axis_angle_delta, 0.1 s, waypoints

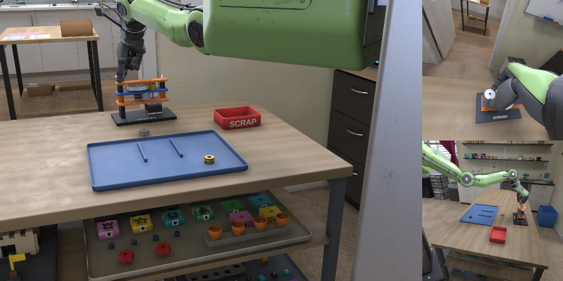R 710 -405 988, 19 23 -95, 49 -86 -11, 10, tips 14 29 125, 15 63 125, 7 44 69, -10 41 61. Base. Camera -136 445 1245, 51 -78 -36, -84 -54 -1

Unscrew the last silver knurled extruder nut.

position: 0.3 0.2 0.0; rotation: -0.33 0.40 0.86 23.9; gripper: 0.0; thumb: 0.3 1.3 -0.4; index: 0.2 -1.1 -0.3; middle: 0.0 0.0 -0.3; ring: 0.0 0.1 -0.2
base: 0.0 0.0 0.0
